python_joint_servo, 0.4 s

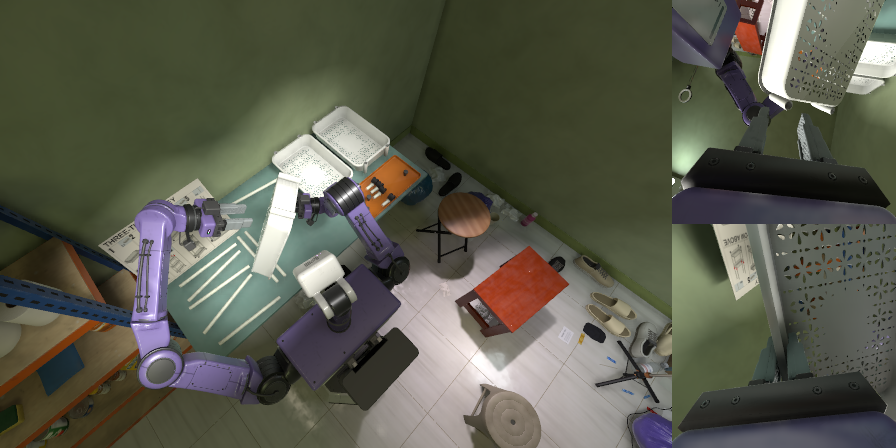R joints 140 -3 -9 120 -97 124 -12, 534 -124 257, 56 79 24, -83 53 17, 15. L joints 137 34 80 77 22 -99 -15, 417 20 525, -24 -78 -58, 97 -23 -10, 42. Torso joints 671. Base. Camera -50 74 1259, 34 -28 -90, -67 -74 -2
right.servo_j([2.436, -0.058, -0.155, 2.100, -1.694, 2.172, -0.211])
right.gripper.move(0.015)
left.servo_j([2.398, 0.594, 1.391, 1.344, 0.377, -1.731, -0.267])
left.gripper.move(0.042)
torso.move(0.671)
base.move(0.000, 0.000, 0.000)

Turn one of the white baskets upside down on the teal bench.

right.servo_j([2.433, 0.039, -0.184, 2.026, -2.118, 2.188, -0.322])
right.gripper.move(0.000)
left.servo_j([2.222, 0.482, 1.483, 1.321, 0.583, -1.839, -0.385])
